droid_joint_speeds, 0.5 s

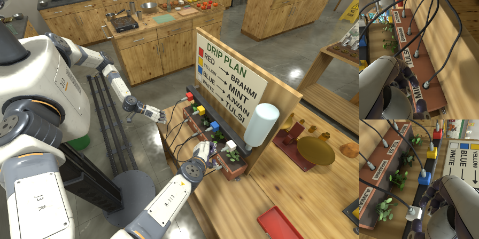R joints 103 75 -135 113 3 0 15, 544 -302 278, 76 -7 -65, 10 100 0, 12, tips 17 28 106, 17 66 108, 7 43 74, -10 40 66, -21 39 60. L joints 29 46 -87 114 -32 -48 25, 441 120 104, 72 26 -65, -34 94 0, 12, tips 17 -28 107, 18 -66 108, 6 -44 74, -10 -40 66, -21 -39 59. Torso joints 925. Base. Camera 342 -554 885, 18 61 -77, 94 -34 -5

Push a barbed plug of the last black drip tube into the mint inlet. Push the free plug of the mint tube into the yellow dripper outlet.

[-1.26, 0.30, 1.08, -0.19, 0.42, 0.22, -0.71, 0.88, 0.000, 0.000, 0.000, 0.000, 0.000, 0.000, 0.000, 0.000, 0.000, 0.000, 0.000, 0.000, 0.000, 0.000, 0.000, -0.09, 0.31, 0.08, 0.31, -0.01, -0.12, 0.07, 0.87, 0.000, 0.000, 0.000, 0.000, 0.000, 0.000, 0.000, 0.000, 0.000, 0.000, 0.000, 0.000, 0.000, 0.000, 0.000, 0.000, 0.000, 0.000, 0.000]
